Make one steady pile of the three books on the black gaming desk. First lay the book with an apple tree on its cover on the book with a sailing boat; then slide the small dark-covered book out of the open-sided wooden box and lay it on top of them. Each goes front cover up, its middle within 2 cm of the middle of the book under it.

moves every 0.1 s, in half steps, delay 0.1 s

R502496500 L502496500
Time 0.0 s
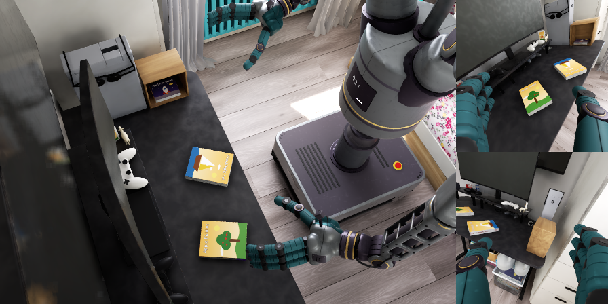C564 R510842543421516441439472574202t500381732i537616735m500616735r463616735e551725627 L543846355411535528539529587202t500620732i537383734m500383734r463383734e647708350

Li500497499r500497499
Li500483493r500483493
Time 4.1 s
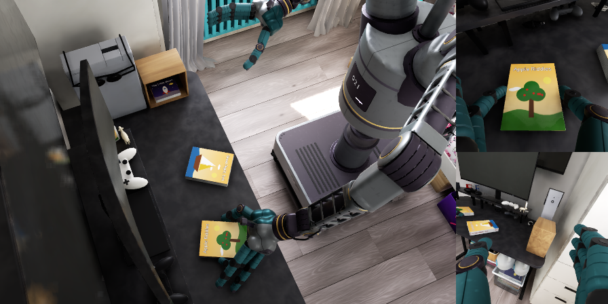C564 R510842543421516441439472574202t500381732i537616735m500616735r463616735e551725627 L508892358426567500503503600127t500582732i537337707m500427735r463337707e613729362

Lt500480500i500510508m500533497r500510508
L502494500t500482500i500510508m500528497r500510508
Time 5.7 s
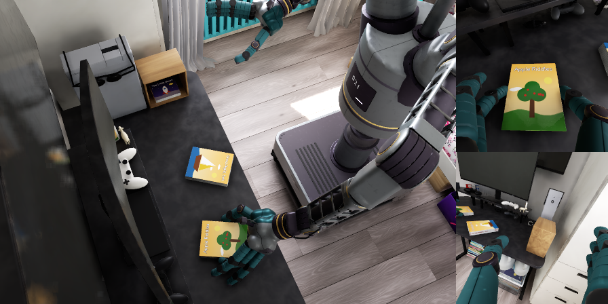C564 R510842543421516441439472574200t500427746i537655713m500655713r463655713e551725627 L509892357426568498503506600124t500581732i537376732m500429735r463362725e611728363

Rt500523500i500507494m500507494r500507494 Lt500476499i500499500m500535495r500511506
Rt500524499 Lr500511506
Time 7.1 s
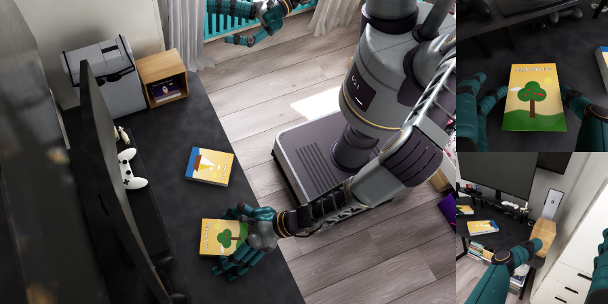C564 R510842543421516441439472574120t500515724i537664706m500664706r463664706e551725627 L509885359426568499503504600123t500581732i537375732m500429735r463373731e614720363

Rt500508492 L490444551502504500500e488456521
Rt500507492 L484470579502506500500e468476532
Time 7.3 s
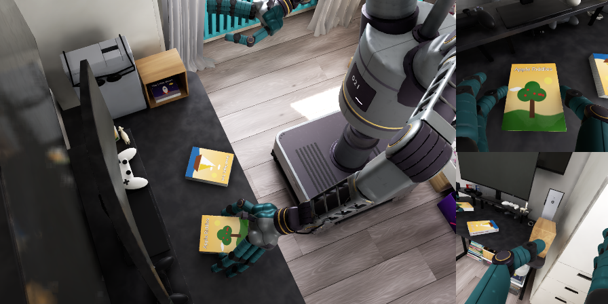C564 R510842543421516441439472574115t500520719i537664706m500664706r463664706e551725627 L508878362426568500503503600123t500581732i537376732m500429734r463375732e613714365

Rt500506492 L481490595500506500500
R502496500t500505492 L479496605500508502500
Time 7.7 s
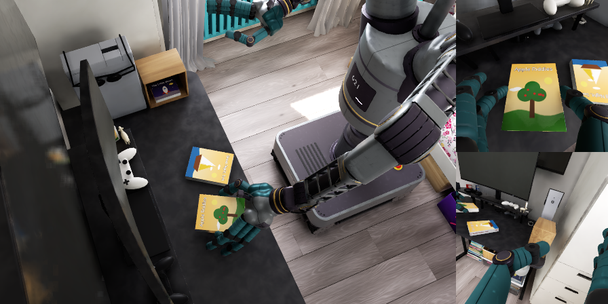C564 R510842543421516441439472574107t500528708i537664706m500664706r463664706e551725627 L503877385426567504508503600123t500581732i537376732m500429734r463376732e603712374

Rt500504491 L480498607500508500500e444502554
Rt500504491 L480498607500508500500e448504552
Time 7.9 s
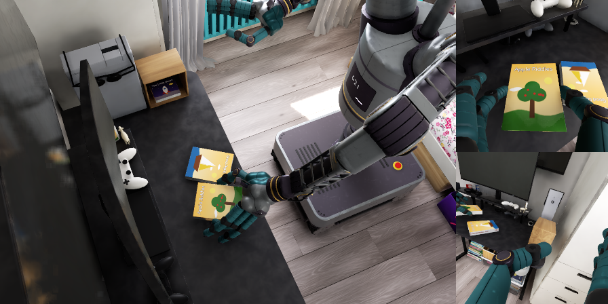C564 R510842543421516441439472574104t500531703i537664706m500664706r463664706e551725627 L501877396426567505511504599123t500581732i537376732m500429734r463376732e597712380

R502496498t500504491 L480500607502506500500e448506556
Rt500503492 L481500603502506500500
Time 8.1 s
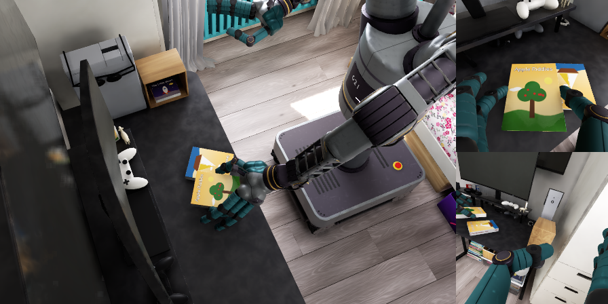C564 R510842543421516441439473574102t500534697i537664706m500664706r463664706e551725627 L498877407426567507513503599123t500581732i537376732m500429734r463376732e592712386

Rt500502492 L483500601500506500500
Rt500502492 L486496589500506500500
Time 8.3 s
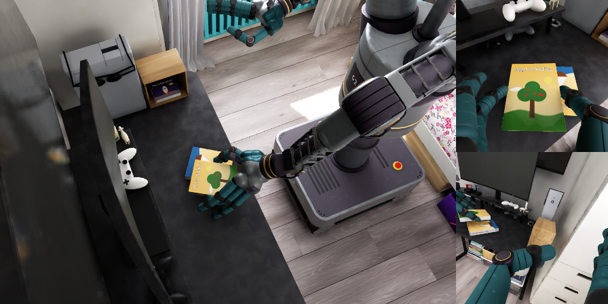C564 R510842543421516441439473574100t500535692i537664706m500664706r463664706e551725627 L497878416427567509514503599123t500581732i537376732m500429734r463376732e587712392

Rt500502493 L487496573
Rt500501496 L493498550502504500500
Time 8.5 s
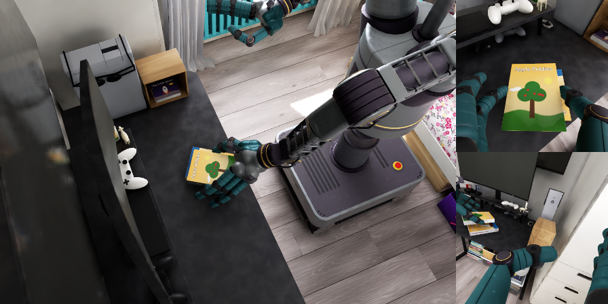C564 R510842543421516441439473574099t500536686i537664706m500664706r463664706e551725627 L495878427427567510516503599123t500581732i537376732m500429734r463376732e584712397

Rt500500497 L496496532
Rt500498499 L499494516
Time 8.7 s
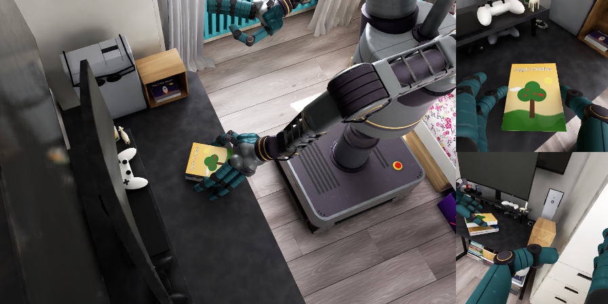C564 R510842543421516441439473574099t500536683i537664706m500664706r463664706e551725627 L494879430427567510517503599123t500581732i537376732m500429734r463376732e582713399

L502494506500502500500
Rt500497500 L504496500
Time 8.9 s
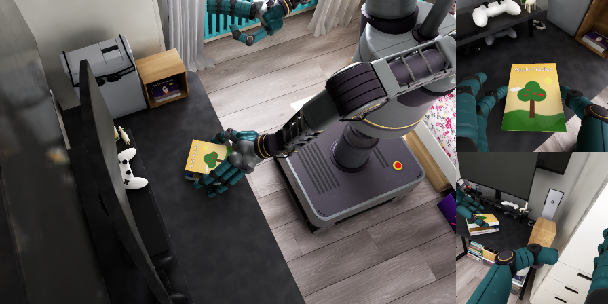C564 R510842543421516441439473574100t500535683i537664706m500664706r463664706e551725627 L493878432427567511517503598123t500581732i537376732m500429734r463376732e582713399

Rt500498500
Rt500498499
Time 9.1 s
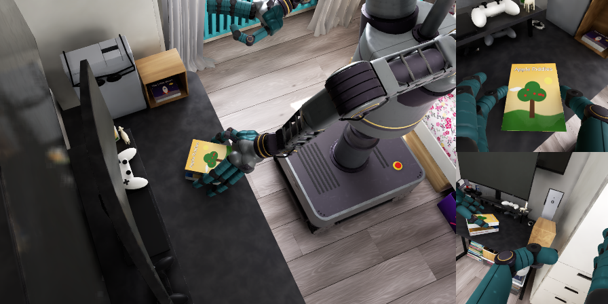C564 R510842543421516441439473574101t500534683i537664706m500664706r463664706e551725627 L494879432427567511518503598123t500581732i537376732m500429734r463376732e582713399

Rt500499498 L502500498e494508506
L502508496
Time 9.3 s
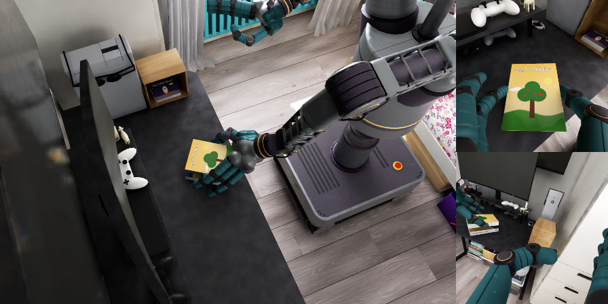C564 R510842543421516441439473574102t500533682i537664706m500664706r463664706e551725627 L494879431427567511518503598123t500581732i537376732m500429734r463376732e582713400

Rt500500498 L504514496
Rt500500497 L504518496
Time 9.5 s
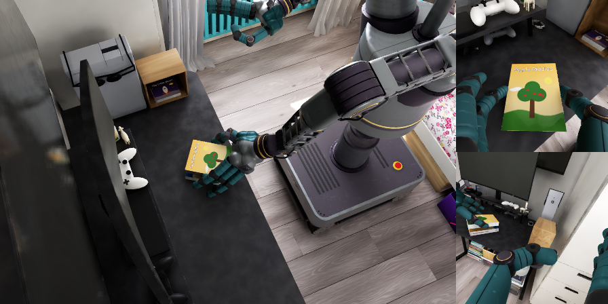C564 R510842543421516441439473574102t500533681i537664706m500664706r463664706e551725627 L493880431427567511518503598123t500581732i537376732m500429734r463376732e581715400

L502516496
Rt500500497 L502516496
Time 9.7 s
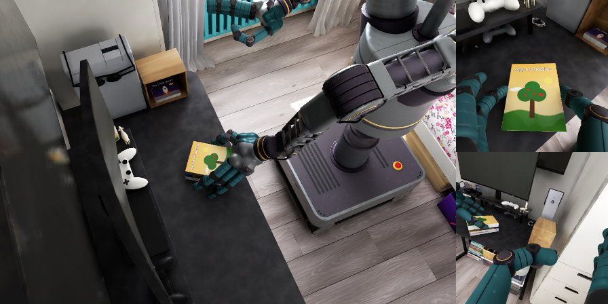C564 R510842543421517441439473574102t500533679i537664706m500664706r463664706e551725627 L494883431427567511518503598123t500581732i537376732m500429734r463376732e581717399

Rt500500497 L504510496
Rt500500497 L504502498
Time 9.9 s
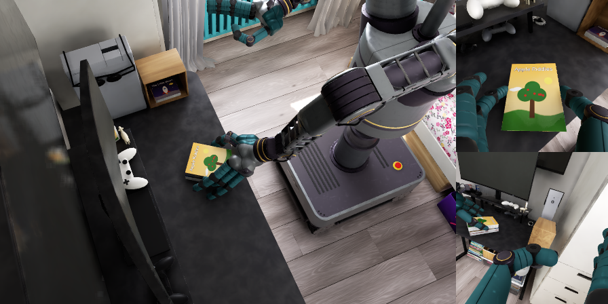C564 R510842543421517441439473574102t500533677i537664706m500664706r463664706e551725627 L494885431427567511518503598123t500581732i537376732m500429734r463376732e580719399

Rt500500497
Rt500500497
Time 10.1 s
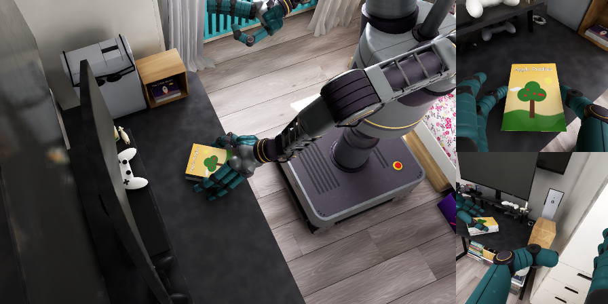C564 R510842543421516441439473574102t500533675i537664706m500664706r463664706e551725627 L494885431427567511518503598123t500581732i537376732m500429734r463376732e580719399

Rt500500497
R502496494500500498500t500500497 Lt500488500m500518499
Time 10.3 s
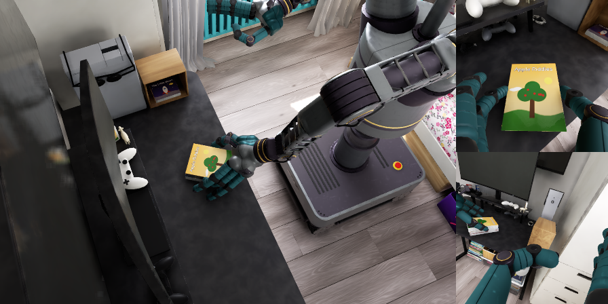C564 R510842543421516441439473574102t500534673i537664706m500664706r463664706e551725627 L494885431427567511518504598123t500581732i537376732m500429734r463376732e580719399

R503498484501500492500t500500497 Lt500501500m500500501
R504500470501500486500t500500497 L502496498m500499500
